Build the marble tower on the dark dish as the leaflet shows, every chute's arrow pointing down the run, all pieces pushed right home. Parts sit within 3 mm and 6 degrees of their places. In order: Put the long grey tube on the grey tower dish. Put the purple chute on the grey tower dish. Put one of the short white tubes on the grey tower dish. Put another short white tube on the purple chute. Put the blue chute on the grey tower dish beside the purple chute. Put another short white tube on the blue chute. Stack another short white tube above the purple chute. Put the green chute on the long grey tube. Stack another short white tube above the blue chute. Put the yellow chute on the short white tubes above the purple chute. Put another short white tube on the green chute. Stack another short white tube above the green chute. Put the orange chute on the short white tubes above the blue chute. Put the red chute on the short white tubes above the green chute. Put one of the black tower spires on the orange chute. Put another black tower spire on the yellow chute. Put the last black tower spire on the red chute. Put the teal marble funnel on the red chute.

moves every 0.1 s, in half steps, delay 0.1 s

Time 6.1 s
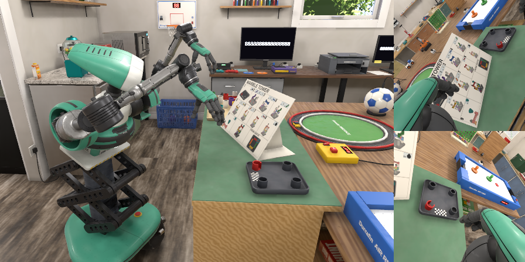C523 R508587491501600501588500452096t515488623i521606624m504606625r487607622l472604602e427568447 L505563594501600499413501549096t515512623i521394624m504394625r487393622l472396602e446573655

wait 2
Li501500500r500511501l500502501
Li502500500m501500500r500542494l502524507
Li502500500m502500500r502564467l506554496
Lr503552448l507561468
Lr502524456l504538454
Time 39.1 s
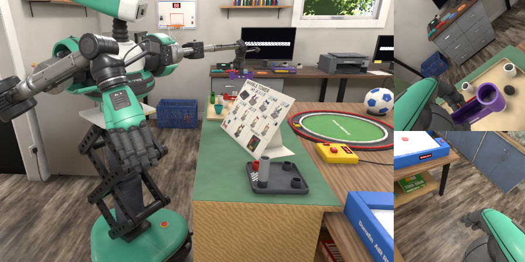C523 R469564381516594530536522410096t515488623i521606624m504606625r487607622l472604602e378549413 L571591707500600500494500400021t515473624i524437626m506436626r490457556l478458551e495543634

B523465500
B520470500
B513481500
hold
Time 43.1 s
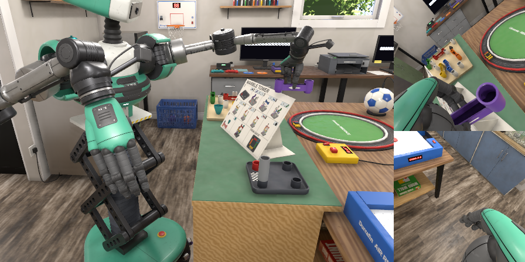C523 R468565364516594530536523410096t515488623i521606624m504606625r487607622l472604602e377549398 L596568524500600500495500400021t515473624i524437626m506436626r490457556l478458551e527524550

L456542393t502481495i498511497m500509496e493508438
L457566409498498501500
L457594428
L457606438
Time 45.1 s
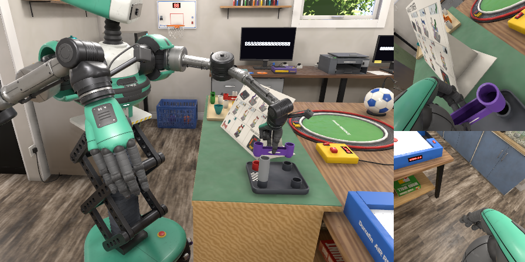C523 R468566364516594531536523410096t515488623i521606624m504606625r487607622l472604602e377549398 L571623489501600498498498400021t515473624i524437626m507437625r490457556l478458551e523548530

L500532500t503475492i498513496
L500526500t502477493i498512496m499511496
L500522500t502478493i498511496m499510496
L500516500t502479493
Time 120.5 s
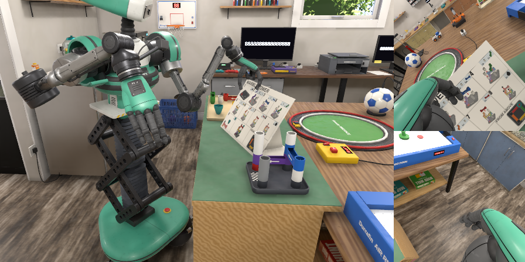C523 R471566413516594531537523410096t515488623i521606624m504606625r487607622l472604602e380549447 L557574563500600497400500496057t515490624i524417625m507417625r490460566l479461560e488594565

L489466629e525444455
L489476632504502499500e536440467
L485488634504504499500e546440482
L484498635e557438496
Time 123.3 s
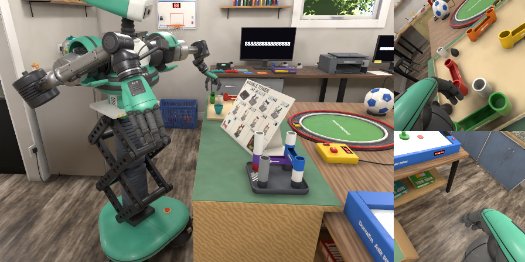C523 R471566414516594531537523410096t515488623i521606624m504606625r487607622l472604602e380549447 L526622738499600501400499505057t515490624i524417625m507417625r490460566l479461560e501545665

hold
hold
hold
hold
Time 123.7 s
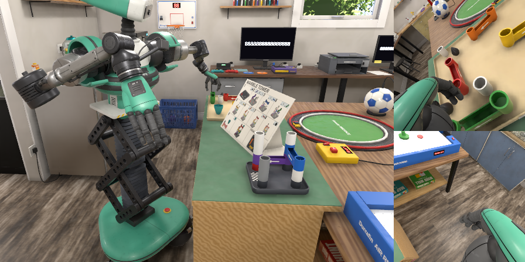C523 R471566413516594531537523410096t515488623i521606624m504606625r487607622l472604602e380549447 L526622738499600501400499505057t515490624i524417625m507417625r490460566l479461560e501546665

L501500502
hold
hold
hold
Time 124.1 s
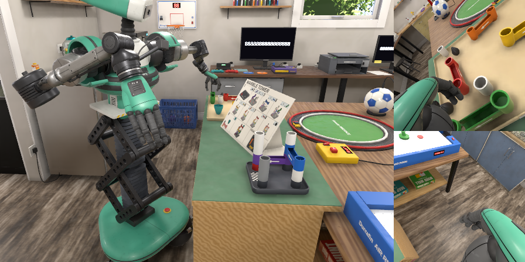C523 R471566413516594531537523410096t515488623i521606624m504606625r487607622l472604602e380549447 L526622738499600502400499505057t515490624i524417625m507417625r490460566l479461560e501545665

L501506497t500495500i500505500m500505500
L503516493500502500500t500494500
L503526493i500505500m500505500
L501532497500502500500t500495500i500504500m500504500
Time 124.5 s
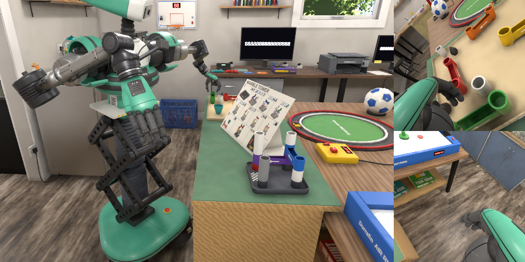C523 R471566413516594531537523410096t515488623i521606624m504606625r487607622l472604602e380549447 L527626737499600501400499506048t515485624i523422625m507422625r490460566l479461560e500546666

L500536500t501491499i500505499m500505499r500500499l500499499
L502536499t500499500i500502500m500501500r500500501l500499500
L500532500t500494499i500504499m500504499r500500499
L500528500t499503501i500499501m500499501r500500501e482510509
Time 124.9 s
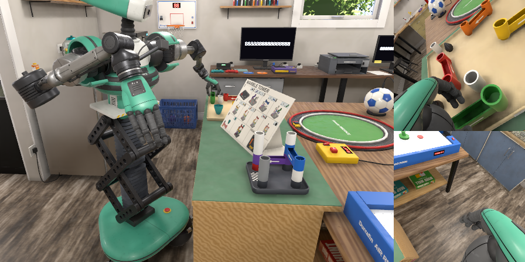C523 R471566413516594531537523410096t515488623i521606624m504606625r487607622l472604602e380549447 L527633737499600501400499507039t515480624i523426625m507426625r490460566l478461560e495547669

L500516500m500499500e491508504
Lt500503501e499504498
hold
hold
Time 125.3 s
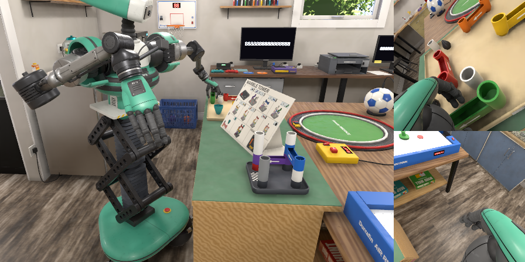C523 R471566413516594531537523410096t515488623i521606624m504606625r487607622l472604602e380550447 L527635737499600502400499506042t515482625i524425626m507425625r490460566l478460560e494548670

Lt500496500i500504500m500502501
L500500500t500490500i500510500m500508501
Lt500488500i500512500m500512500
Lt500494499i500504499m500503499r500500499
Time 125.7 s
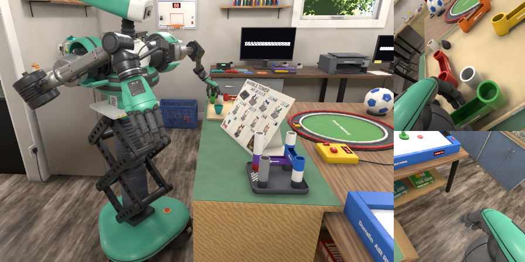C523 R471566413516594531537523410096t515488623i521606624m504606625r487607622l472604602e380550447 L527635737499600502400499506026t515474625i524433626m507432626r490460567l478460560e494548670

Lt502482495i499509497m499508497r500500497l501500498
Lt503468487i498516494m499513494
Lt505462481i497521492m499519491r500500497l501500497
Lt505463482i497521492r500500497
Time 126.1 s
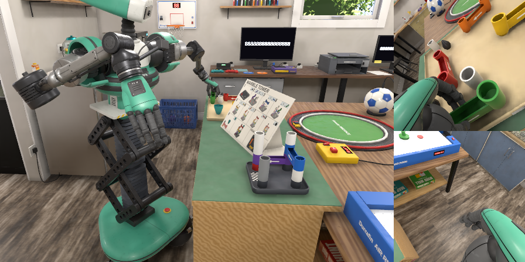C523 R471566413516594531537523410096t515488623i521606624m504606625r487607622l472604602e380550447 L527635737499600502400499506021t515469624i524434625m506434625r490460564l479460558e494548670

Li497522492m499519492r500500497l500500498
Lr500500497l500500498
Lr500500497l500500498
L500498500t504467485i497521493m499518492l500499498
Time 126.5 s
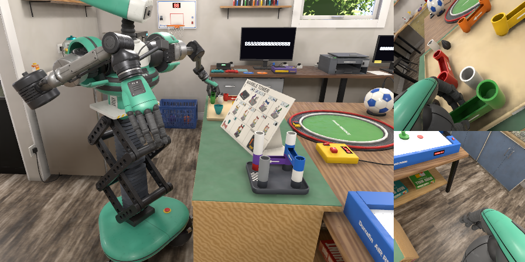C523 R471566413516594531537523410096t515488623i521606624m504606625r487607622l472604602e380550447 L527635737499600502400499506020t515469624i524434625m506434625r490460560l479460555e494548670

L499484498t504468486i497520493m499517493r500499497l500499498
L499466498t503470487i498519493m499516493l500499498
L500446500t503472489i498518494m500515494l500499498
L499430503t503473489i498517494m500514494r500499499l500499498
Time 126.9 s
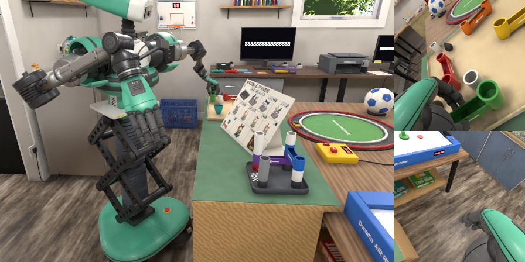C523 R471566413516594531537523410096t515488623i521606624m504606625r487607622l472604602e380550447 L527629737499600502400499506021t515470624i524434625m506434625r490459557l478459552e499546666

L499422503t503474490
L499422503i499516495m499513495r499499499e525490484
L501438502r499499499
L500460500t503473489
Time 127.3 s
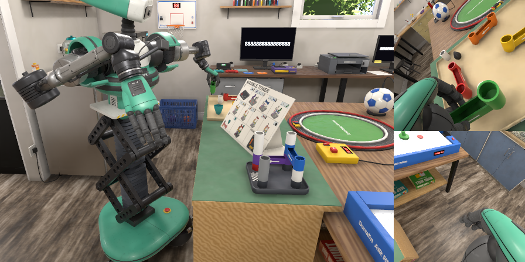C523 R471566413516594531537523410096t515488623i521606624m504606625r487607622l472604602e380549447 L527613737499600502400499507021t515470624i524435625m506434625r490458556l478458551e505545662

L498482501
hold
L500498500
Lt503472489i497517494m500514494r500499500
B501499500
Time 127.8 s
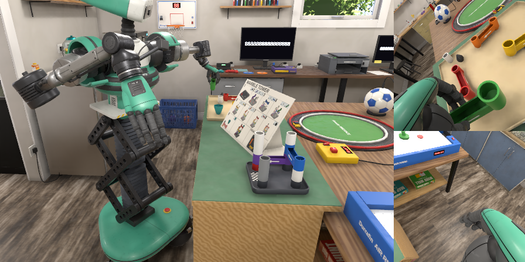C523 R471566413516594531537523410096t515488623i521606624m504606625r487607622l472604602e380549447 L527611738499600501400499507021t515470624i524435625m506434625r490458556l478458551e505545662

B505493500
B512482500
B521470500
B528461500
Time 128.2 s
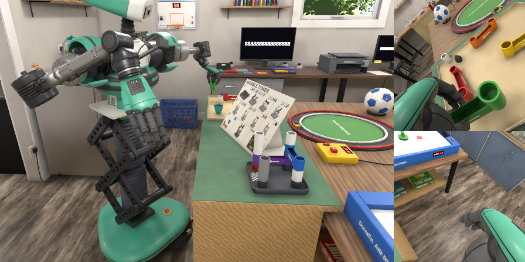C523 R471565409516594530537523410096t515488623i521606624m504606625r487607622l472604602e380549438 L526612733499600500400499507021t515470624i524435625m507434625r490457556l478458551e505545653

B531456500
B531455500
B528459500
B523467501
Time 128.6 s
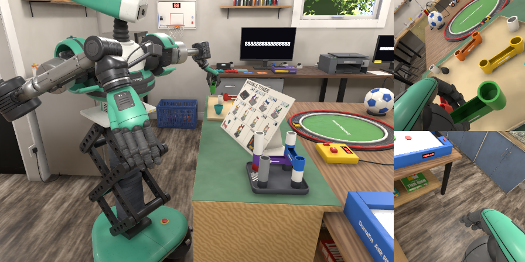C523 R469566383516594531537524410096t515488623i521606624m504606625r487607622l472604602e379549415 L525610707499600502400499507021t515470624i524435625m507434625r490457556l478458551e503545630

B516478500
hold
L500506507498502501500
hold
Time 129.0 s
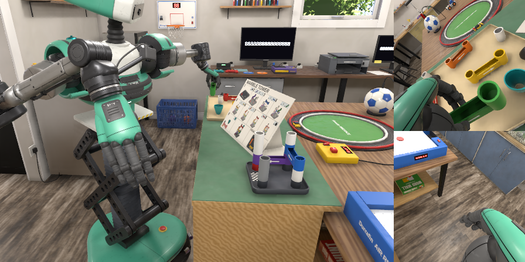C523 R469567373516594531537524410096t515488623i521606624m504606625r487607622l472604602e378549408 L525610698499600502400499507021t515470624i524435625m507434625r490457556l478458551e503545623

hold
hold
hold
hold
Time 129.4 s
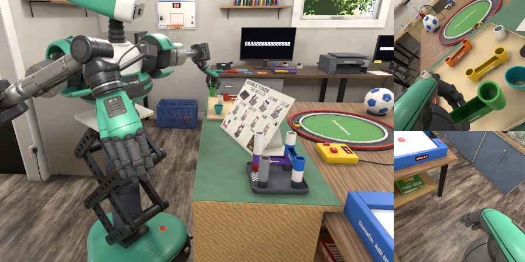C523 R469566374516594531537523410096t515488623i521606624m504606625r487607622l472604602e378549408 L524611699499600501400499507021t515470624i524435625m507434625r490457556l478458551e503545623

hold
hold
hold
L503482483500502500500
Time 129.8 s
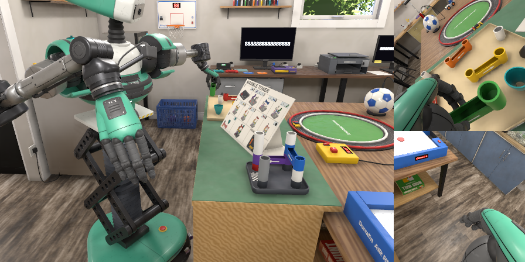C523 R469566375516594531537523410096t515488623i521606624m504606625r487607622l472604602e378549408 L524611699499600501400499507021t515470624i524435625m507434625r490457556l478458551e503545623

L507466464500506500500
L513452439500512500500
L518444414500516500500
L523438396500518500500
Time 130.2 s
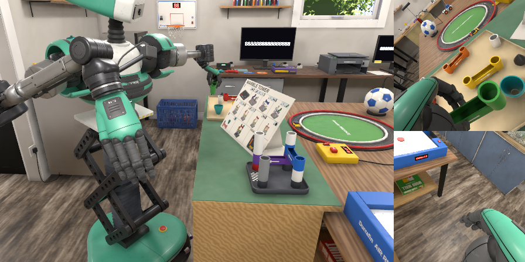C523 R469566375516594531537523410096t515488623i521606624m504606625r487607622l472604602e378549408 L526603689499600501401499514021t515470624i524435625m507434625r490457556l478458551e514546612

L525438388498520501500e557492412
L524438384497522502500e549464410
L523438382496522501500e539436410
L524440384497522499500e528418405
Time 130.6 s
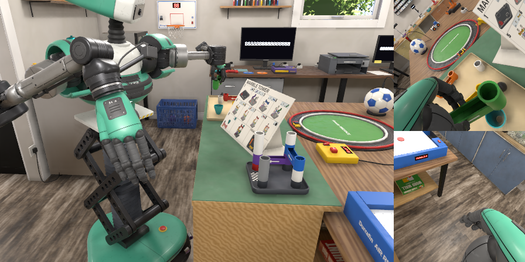C523 R469566375516594531537523410096t515488623i521606624m504606625r487607622l472604602e378549408 L531590665498600502404498528021t515470624i524435625m507434625r490457556l478458551e525539591

L524442384498522501500e517408402
L523442382497522502500t504472489e499400400
L523440382497522502500e481390398
L523440382497522502500e463390400
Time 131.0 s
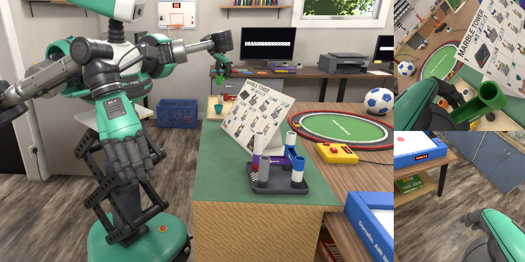C523 R469566375516594531537523410096t515488623i521606624m504606625r487607622l472604602e378550408 L537578639499600502410498543021t515470624i524435625m507434625r490457556l478458551e525518569

L522442380497524502500e445390405
L523452379498524501500e442418404
L525464378500524500500e451460400
L527488374498524501500e460494399
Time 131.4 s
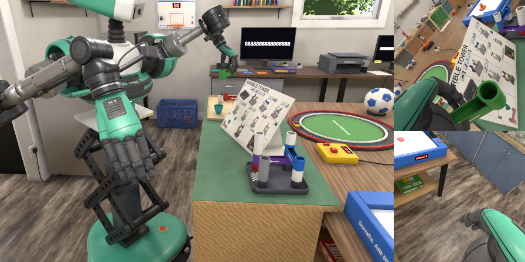C523 R469566375516594531537523410096t515488623i521606624m504606625r487607622l472604602e378549408 L542567613499600502419498558021t515470624i524435625m507434625r490457556l478458551e514502547

L530508370498524501500e461508404
L527516370498524501500e455512410
L525518371498524501500e440488427
L525522371498524501500e426460453
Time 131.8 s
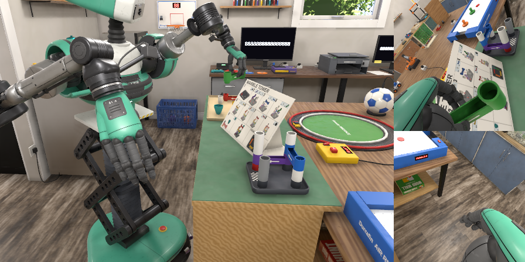C523 R469566374515594531537523410096t515488623i521606624m504606625r487607622l472604602e378549408 L547569585498600502431497572021t515470624i524435625m507434625r490457556l478458551e503502528

L525520374498524501500e422444477
L525522374498524501500e431446493
L528520371499524498500e442450507
L528520371499524498500e457456519
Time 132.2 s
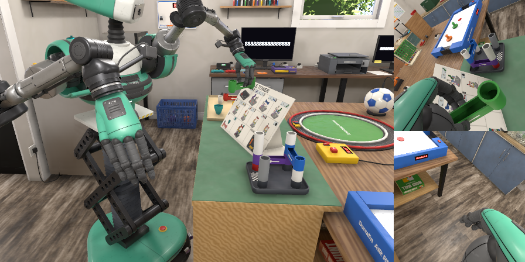C523 R469566375516594531537523410096t515488623i521606624m504606625r487607622l472604602e378549408 L553575556497600502445497583021t515470624i524435625m507434625r490457556l478458551e489491525

L526522373499524498500e474464529
L526524373499524498500e494470538
L526524373497524499500e512478540
L528522371497522499500e525494531
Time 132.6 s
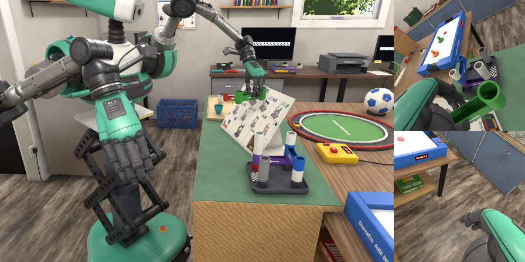C523 R469566374516594531537523410096t515488623i521606624m504606625r487607622l472604602e378549408 L558580528498600503461497592021t515470624i524435625m507434625r490457556l478458551e487485532

L531520372499522498500t504472489m498515493e524526486
L530522370499524498500e520554444
L526524368499524498500e519566435
L527524370499524498500e524570446
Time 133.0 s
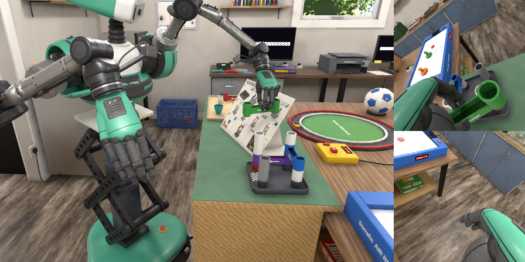C523 R469566375516594531537523410096t515488623i521606624m504606625r487607622l472604602e378549408 L564585500499600503477497597021t516470624i524435625m506435624r490457556l478458551e491495523

L526526373497524499500t504470488i497518494e530574459
L527526377496522498500t504469487m500515493
L528526383496520498500
L524520398497518499500i498519493
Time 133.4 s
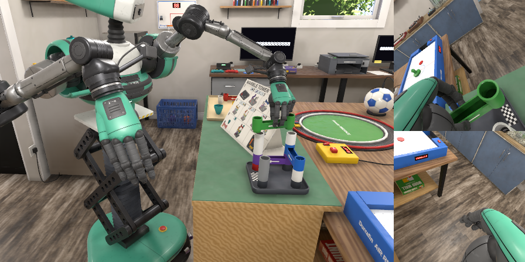C523 R469566374516594531537523410096t515488623i521606624m504606625r487607622l472604602e378549408 L569591472499600502494498600021t516470624i523434625m506435624r490457556l478458551e499512516

L519516420499514498500
L510508457499508498500e526538507
L504502488
Lt503468486
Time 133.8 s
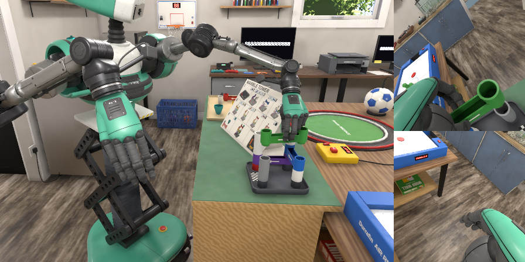C523 R469566374516594531537523410096t515488623i521606624m504606625r487607622l472604602e378549408 L572594458499600502503498600020t516470624i523435625m506435624r490457556l478458551e504521516

hold
L501502502497500499500
L506520501
L507538503498502501500
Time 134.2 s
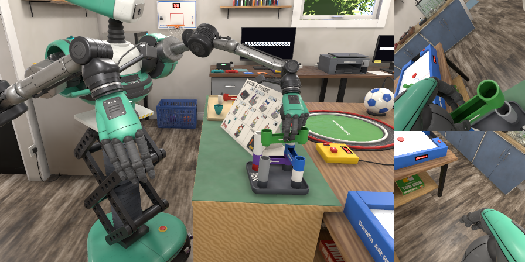C523 R469566374516594531537523410096t515488623i521606624m504606625r487607622l472604602e378549408 L572595458500600500503500600020t516470624i523435625m506435624r490457556l478458551e505522516

L506546501
L504546502
L503538501t502468487
L500528500
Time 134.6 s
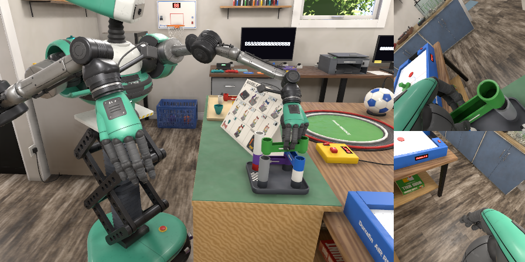C523 R469566374516594531537523410096t515488623i521606624m504606625r487607622l472604602e378549408 L573605459499600500504500600020t516470624i523435625m506435624r490457556l478458551e507529517

L500522500
L500518500
L500514500t503469487i499518494m500515494
L500508500
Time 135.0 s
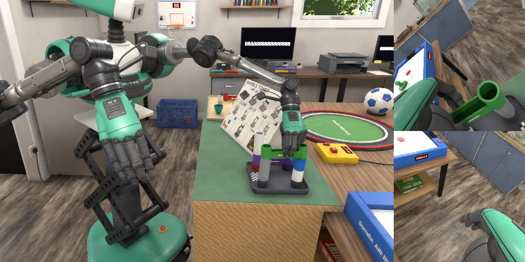C523 R469566374516594531537523410096t515488623i521606624m504606625r487607622l472604602e378549408 L573610458499600500504500600021t515470624i523435625m506435624r490457556l478458551e508532517

L501506502
Lt502470488i497517494m499514494
hold
Lt501472489i497516495m499513495
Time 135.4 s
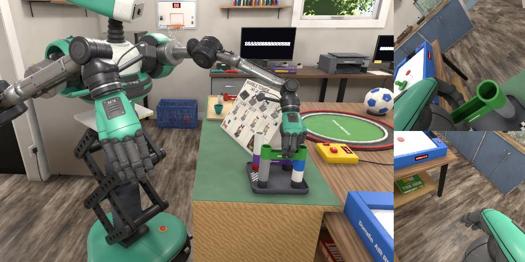C523 R469566375516594531537523410096t515488623i521606624m504606625r487607622l472604602e378549408 L573610458499600499504501600021t515470624i523435625m507435624r490457556l478458551e508532517

Lt501478492i499512496m499510496
Lt500492498i500504499m500504499
L501504502t500501500i500499500m500499500
L501502502t500501500
L501500502t500502500i500498500m500498500
L500498500t500502500i500498500m500498500
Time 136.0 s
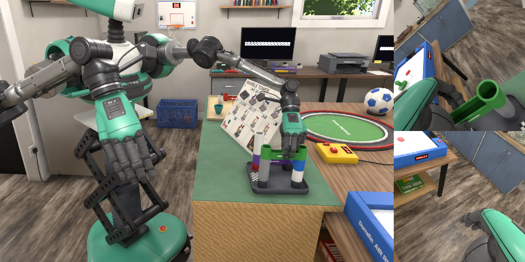C523 R469566374516594531537523410096t515488623i521606624m504606625r487607622l472604602e378549408 L573610458499600500504500600025t515473624i524433625m507432625r490457556l478458551e508532517

L498492501t500507500i500495500m500494500r500501501l500501501
L498474504t500511500i500490500m500489500r500502504l500500503
L498454511t500515500i500486500m500485500r500501503l500501504
L497444543500492500500i500490500m500490500r500501507l501503504
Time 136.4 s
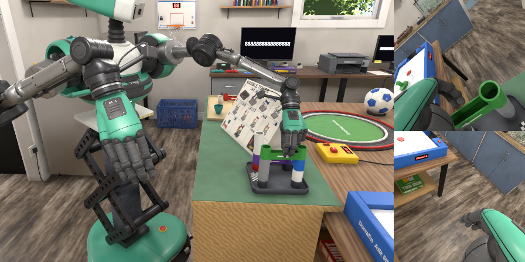C523 R469566374516594531537523410096t515488623i521606624m504606625r487607622l472604602e378549408 L573605460499600500504500600046t515483624i524423625m507422625r490459559l478459554e507528516

L494442578500484500500t500506500r500501505l501502504e467408505
L492444604501478502500r500501505l500500503e467404515
L490450619501474502500r500500502l500499503e468410524
L490454624501474502500r500500502l500500502e473416535
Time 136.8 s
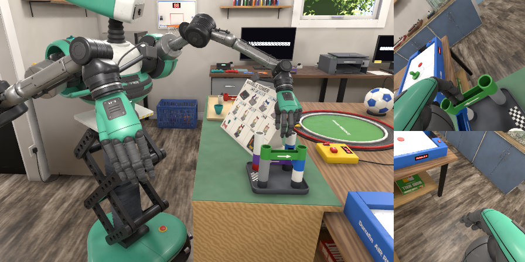C523 R469566374516594531537523410096t515488623i521606624m504606625r487607622l472604602e378549408 L572593480500600500488500599057t515489624i524418625m507417625r490460565l478460558e499508519

L489458625501474502500e478422546
L490460626503474501500e482426560
L490462626501474502500e486428574
L490462626501474502500l501500500e488432587
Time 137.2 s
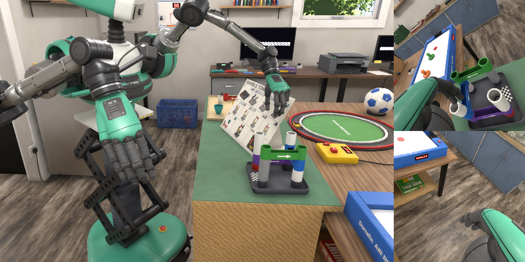C523 R469566374516594531537524410096t515488623i521606624m504606625r487607622l472604602e378549408 L570584507500600500469500595057t515489624i524418625m507417625r490460566l478461559e495491532

L490462626501472502500e481446570
L488466628501472502500
L490464626503474501500
L493466627503474501500
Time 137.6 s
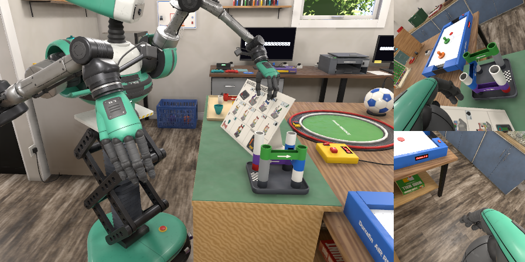C523 R469566375516594531537523410096t515488623i521606624m504606625r487607622l472604602e378549408 L568576535500600500450500587057t515489624i524418625m507417625r490460566l479461559e491481545

L491468628501472502500e486480540
L490476631501472502500e496488534
L491484633501472502500e507500517
L493492631501472502500
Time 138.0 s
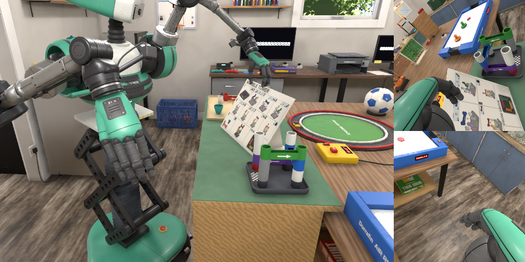C523 R469566375516594531537523410096t515488623i521606624m504606625r487607622l472604602e378549408 L567570563500600500433500574057t515489624i524418625m507417625r490460566l479461559e490478552

L492502630501472502500
L491506633503472501500e531510532
L490506634503472501500e535516532
L491508633503472501500e545526528
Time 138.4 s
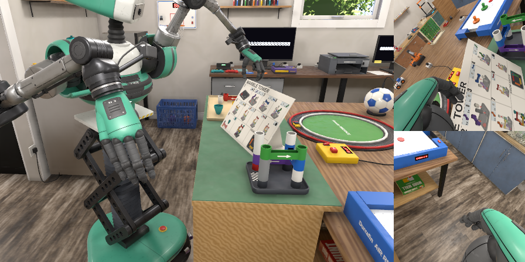C523 R469566374516594531537523410096t515488623i521606624m504606625r487607622l472604602e378549408 L565570592499600501419499559057t515489624i524418625m507417625r490460566l479461559e496480560

L490510631502472499500e559542521
L492508630502472499500e552540535
L492508630501472502500e535530561
L489514629501472502500e525526574
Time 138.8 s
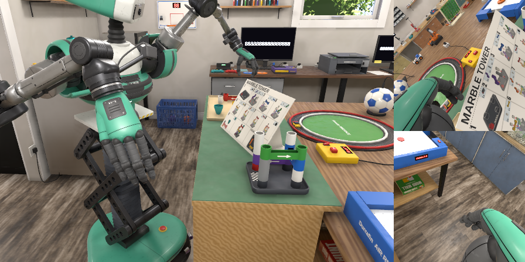C523 R469566374516594531537524410096t515488623i521606624m504606625r487607622l472604602e378549408 L563572621499600501409499540057t515489624i524418625m507417625r490460566l479461559e506488569

L490524626502472499500e520530578
L492554608502476499500e520540578
L493586588502480499500e522550577
L496598577502482499500e518554574
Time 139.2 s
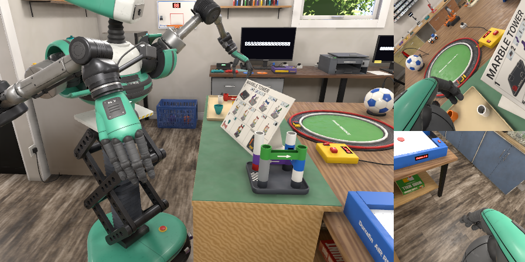C523 R469566375516594531537523410096t515488623i521606624m504606625r487607622l472604602e378550408 L561583645499600500403499523057t515489624i524418625m507417625r490460566l479461559e511497586

L497596572502484499500e513556571
L497586564502486499500e507554562
L496570553502488499500e502548551
L498540530
